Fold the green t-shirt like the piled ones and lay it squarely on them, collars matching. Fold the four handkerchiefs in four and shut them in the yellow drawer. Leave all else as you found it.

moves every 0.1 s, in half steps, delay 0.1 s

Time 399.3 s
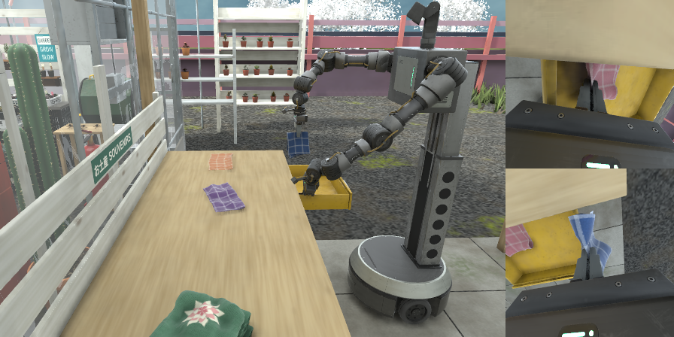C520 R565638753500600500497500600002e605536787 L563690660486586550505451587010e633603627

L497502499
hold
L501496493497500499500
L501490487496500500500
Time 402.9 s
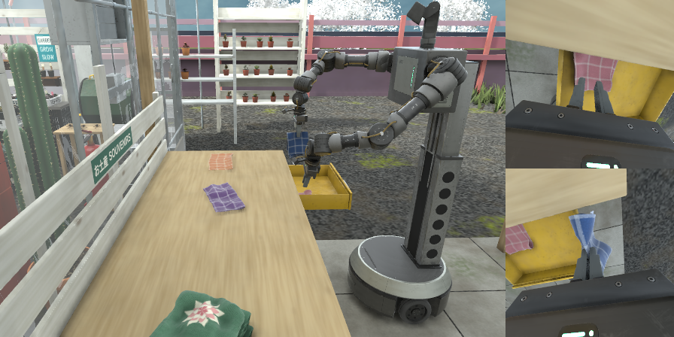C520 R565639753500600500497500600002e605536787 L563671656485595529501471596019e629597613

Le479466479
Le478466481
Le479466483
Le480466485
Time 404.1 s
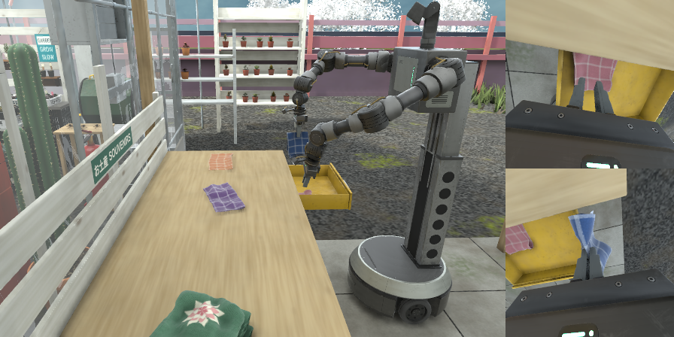C520 R565638753500600500497500600002e605536787 L562671656485595529501471596019e617574606

hold
hold
hold
R500500489 L501492497497500499500e496486500
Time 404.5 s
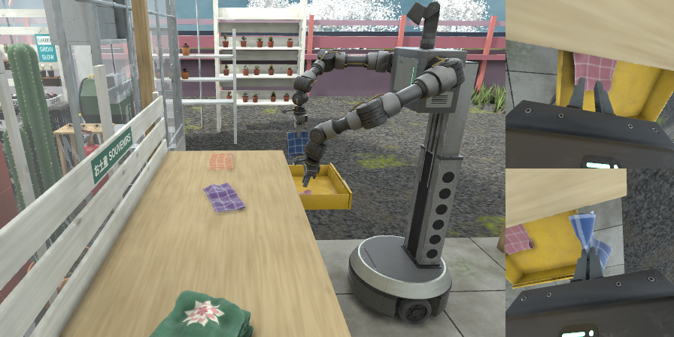C520 R565638753500600500497500600002e605536788 L563671656485595529501471596019e617573606

R499500474 L501482493495498498505
R501502458 L502470486494496496500
R500506447 L505468478493494494509
R500508441498498501500 L505464476492494497500
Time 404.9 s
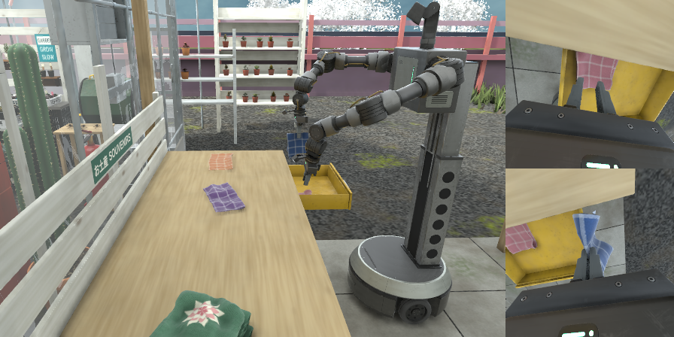C520 R565639745500600500497500600002e603537782 L563666653487596525498475597028e616568604

R500508441 L506466475492496497503
R501510443 L506466473491496495500
R502512442 L506468473493494494506
R501514443498500501500 L507468471493492494500
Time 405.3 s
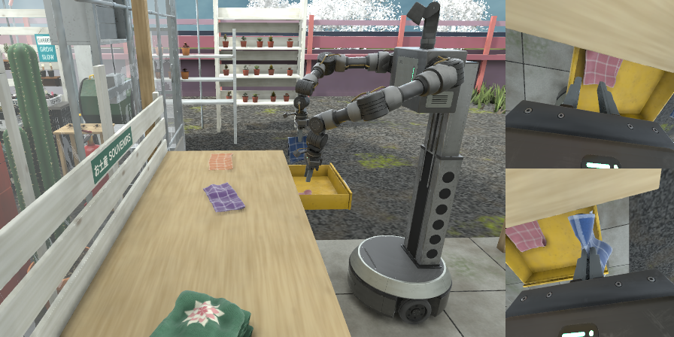C520 R565641733500600499496501600002e602540772 L564659648489598519494480598037e615563601

R501516443 L509470465493492494505
R501520443498500501500 L508472464493492494500
R501522445 L507474462493492494506
R502524446496500502500 L510476463493494494500
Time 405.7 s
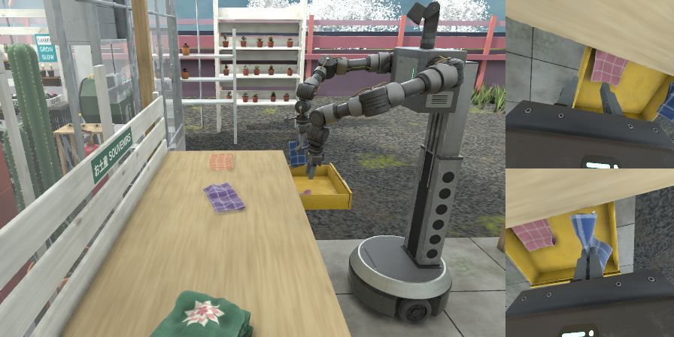C520 R566645721499600498496502600002e601545762 L566653640492599514487485598048e615559597

R500526447 L511476460493494494505
R500526447 L511478460493492494500
R502526446499500503500 L511478462493492494506
R502526446497500503500 L510480463493492494500
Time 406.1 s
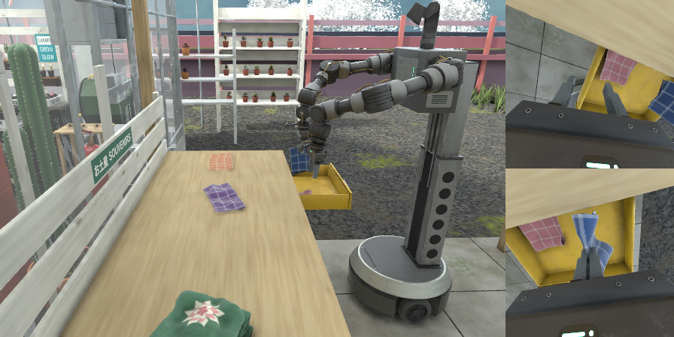C520 R566651710499600497496503600002e603550752 L568649632495599509482491598058e616555593

R501528449 L511482466493492494505
R499528450 L510486469496492495500
R501528449498500501500 L511486471497492497507
R503528448 L510486469497492497500
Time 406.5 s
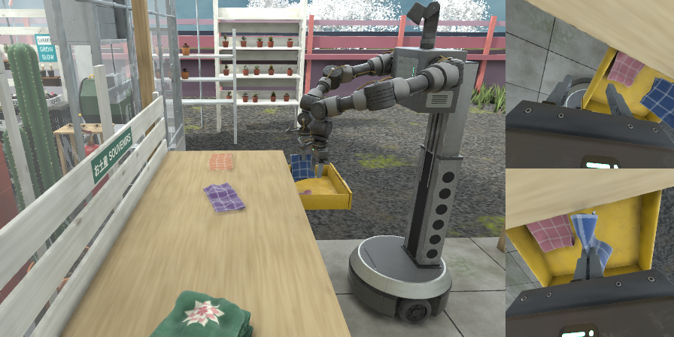C520 R566657700498600495496504600002e606556741 L570645625497600505476495597070e617552590

R502532451497500503500 L512486468496490495509
R501540467 L515488465494488496500
R500546489 L515490465494488496500
R498540516496500502500 L511492475495492498500
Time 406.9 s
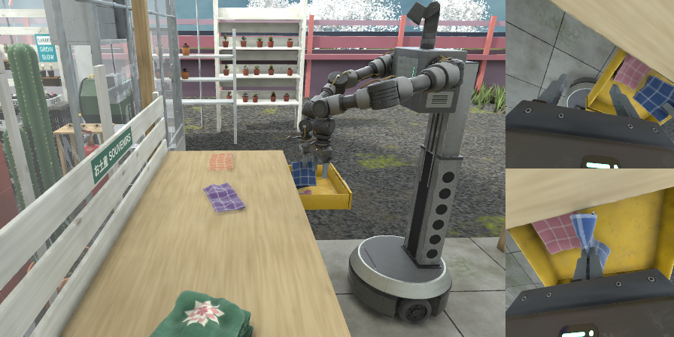C520 R567665693497600494496506600002e611564731 L573643618500600501468499595079e619551586

R497528538492500501500 L504496489
R497520552488500503500
R499518555488500503500
R500520553486498502500e483502580
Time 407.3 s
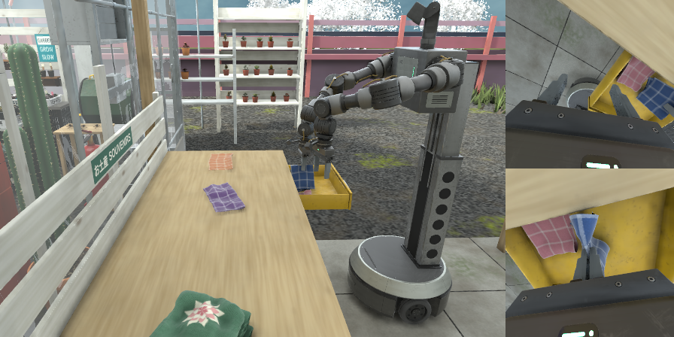C520 R566670702495599488496512599002e607566745 L573643617500600500467500594079e619550585

R499524547484498503500
R495528544480498505500 L501500497
R493532543479500503500
R490536542477498504500
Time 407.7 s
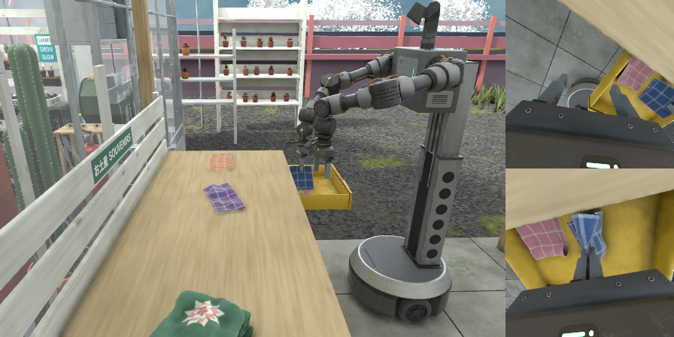C520 R565675711493597476495524597002e607569760 L574643617500600500467500594079e619550585

R488536541477498504500
R486536537476498504500
R485534535476498504500
R485536535478498505500
